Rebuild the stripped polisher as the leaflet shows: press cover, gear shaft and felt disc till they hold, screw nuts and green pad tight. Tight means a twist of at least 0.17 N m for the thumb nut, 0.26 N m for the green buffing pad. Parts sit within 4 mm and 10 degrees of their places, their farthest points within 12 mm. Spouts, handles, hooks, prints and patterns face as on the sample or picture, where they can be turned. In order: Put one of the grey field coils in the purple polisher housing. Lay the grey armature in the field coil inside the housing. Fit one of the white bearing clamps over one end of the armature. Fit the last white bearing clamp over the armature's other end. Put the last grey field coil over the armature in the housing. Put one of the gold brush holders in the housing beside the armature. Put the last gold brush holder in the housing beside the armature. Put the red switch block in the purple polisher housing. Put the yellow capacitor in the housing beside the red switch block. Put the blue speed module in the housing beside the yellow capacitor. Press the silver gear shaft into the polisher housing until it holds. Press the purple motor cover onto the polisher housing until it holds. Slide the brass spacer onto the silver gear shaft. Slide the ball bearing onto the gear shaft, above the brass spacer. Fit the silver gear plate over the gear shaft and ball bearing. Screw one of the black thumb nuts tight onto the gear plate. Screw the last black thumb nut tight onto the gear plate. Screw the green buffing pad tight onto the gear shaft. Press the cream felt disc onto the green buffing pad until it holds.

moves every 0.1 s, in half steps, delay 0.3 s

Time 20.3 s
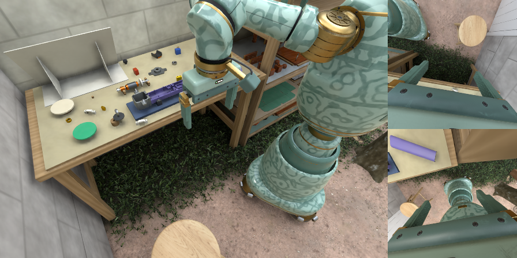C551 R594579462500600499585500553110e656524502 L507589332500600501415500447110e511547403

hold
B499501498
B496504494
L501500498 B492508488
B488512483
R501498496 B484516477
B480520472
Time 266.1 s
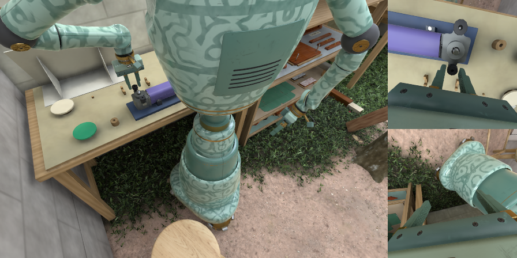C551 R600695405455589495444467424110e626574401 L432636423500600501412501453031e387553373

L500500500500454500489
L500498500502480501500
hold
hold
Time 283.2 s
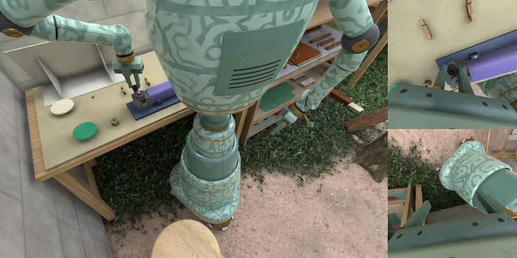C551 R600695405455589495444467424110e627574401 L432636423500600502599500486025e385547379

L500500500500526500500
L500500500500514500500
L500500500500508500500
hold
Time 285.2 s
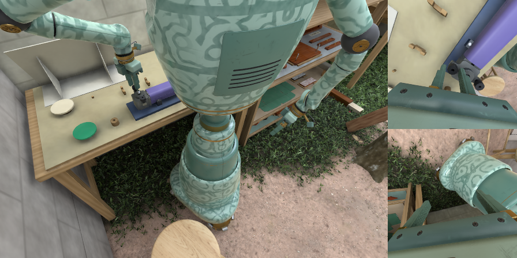C551 R600695405455589495444467424110e627574401 L432635423500600501581501441031e384545381

L485464483500474500500
L478482476500462500500
L472498471500452500540
L469508469500446500540
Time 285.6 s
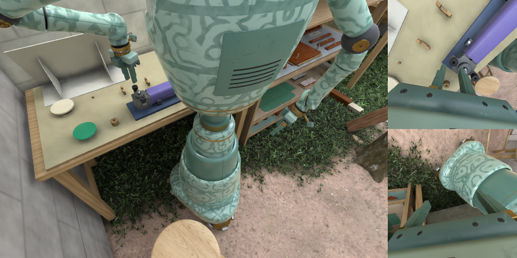C551 R600695405455589495444467424110e627574401 L431627422500600502584501446031e383541377

L467514467500444500540
L467516467498442499539
L467516467498442499500
L465518466500444500500
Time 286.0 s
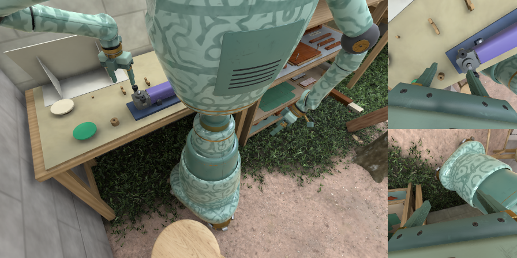C551 R600695405455589495444467424110e627574401 L424626416500600502599500483080e382536369

L467518465500444500500
L467516465500442500500
L465516466500442500500
L467516467500444500500
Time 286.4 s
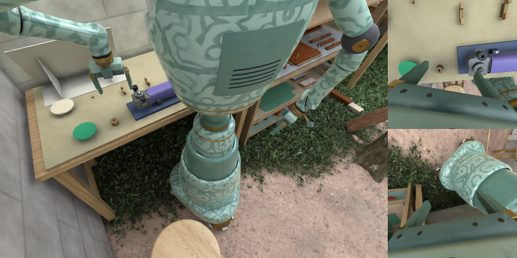C551 R600695405455589495444467424110e627574401 L417630408500600501596499528109e382533361

L465516466500444500500
L467516465500442500500
L468516466500442500500
L465516466500444500500
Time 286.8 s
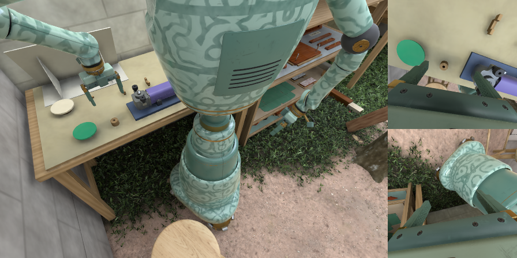C551 R600695405455589495444467424110e627574401 L409634401501600501575499566109e382530355

L465516466500444500500
L465516466500442500500
L467514467500444500500
L468516466500444500500
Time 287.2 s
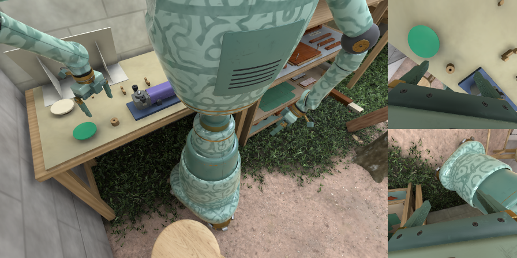C551 R600695405455589495444467424110e627574401 L402637393501600501539498592109e383527351

L467516467500442500500
L465516466500444500500
L467516467500446500500
L472514471498450499500
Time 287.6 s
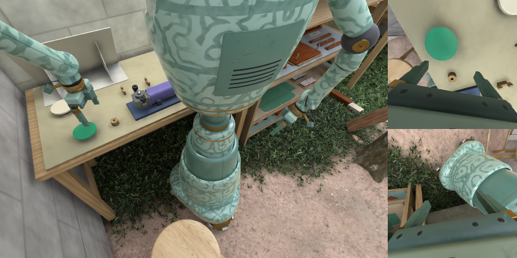C551 R600695405455589495444467424110e627574401 L394641386501600502495498600109e384525349

L477510475498458499500
L482506484500472500500
L490504490500484500500
L496502495500492500500
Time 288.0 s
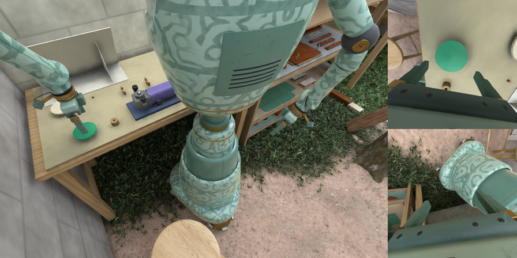C551 R600695405455589495444467424110e627574401 L388645379501600501456499590109e384524348

hold
hold
L500508500
L500518500
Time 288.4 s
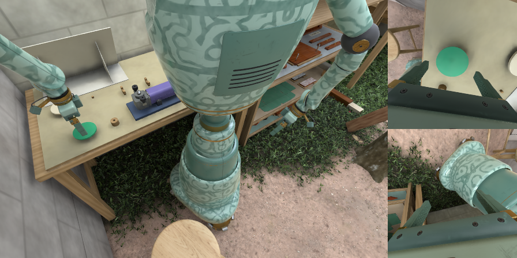C551 R600695405455589495444467424110e627574401 L386646377501600502446499584109e384524348

L498530499
L498538499499502502500
L498536499
L498530499
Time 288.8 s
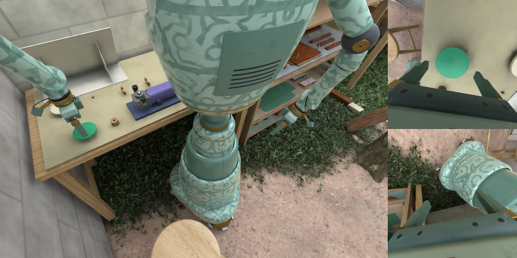C551 R600695405455589495444467424110e627574401 L386648377501600502446499584109e384526349

L500520500
L500508500
L500502500
L500500500500500500475
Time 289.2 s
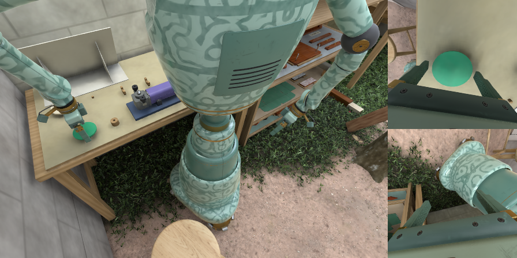C551 R600695405455589495444467424110e627574401 L385656377500600501447499585109e383532352

hold
hold
hold
hold
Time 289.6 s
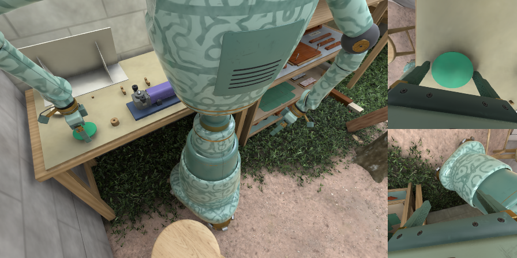C551 R600695405455589495444467424110e627574401 L385657377500600501447499585103e383533353

L500490500500500500493
L500480500500500500504
L503466502500498500500
L508452506500494500500
L519446512500484500500
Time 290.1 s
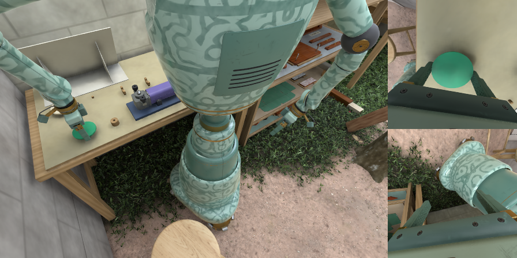C551 R599695405455589495444467424110e627574401 L385656377500600501447499585089e383532353

L531448521500474500500
L545456534500462500500
L555464540501452498500
L560470540501448498500
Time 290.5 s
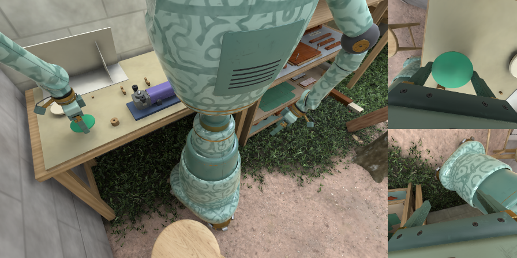C551 R600695405455589495444467424110e627574401 L388645379500600501439499580089e384525348

L563472543500448500500
L563470546500446500500
L563470546500446500500
L564472544498446499500
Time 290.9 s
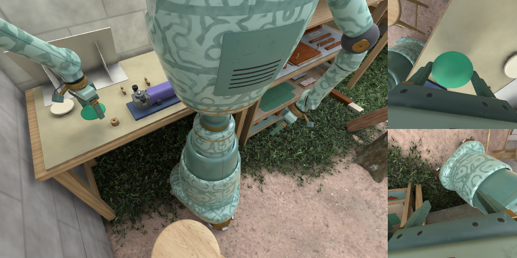C551 R600695405455589495444467424110e627574401 L398638386500600502418499557089e384523347

L562472545501446498500
L562474545501446498500e492524540
L563478543500446500500e494532551
L562482545500446500500e498540556
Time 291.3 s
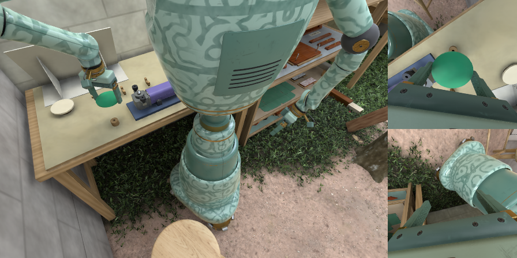C551 R600695405455589495444467424110e627574401 L414630397500600501401500515089e383527352

L564490541498446499500e501546561
L557498541500452500500e504544564
L549504535501460498500
L535508524501470498500
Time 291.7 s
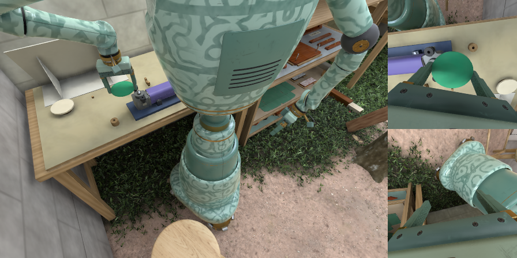C551 R599695405455589495444467424110e626574401 L428626407500600501403500474089e382534362

L520510513500480500500
L508510506
L503506502
L500502500
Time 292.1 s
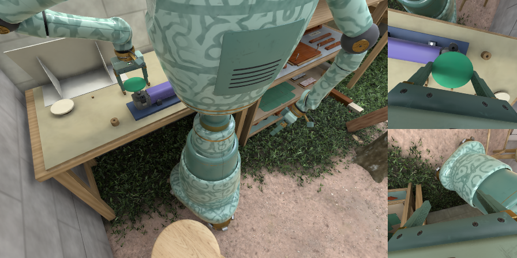C551 R600695405455589495444467424110e626574401 L437627413500600501414500449089e383543374

hold
hold
L500500500
hold
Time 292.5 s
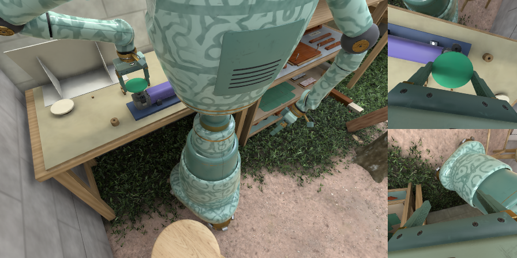C551 R600695405455589495444467424110e626574401 L438629414500600501415500447089e384545375

L501502498
L501506498500498500500
L500512500
L500514500
L500512500
L500508500
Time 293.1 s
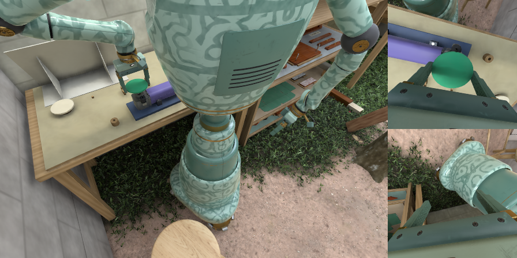C551 R600695405455589495444467424110e626574401 L438629414500600501416500446089e384545375

L500504500
hold
hold
L500504500500524500500
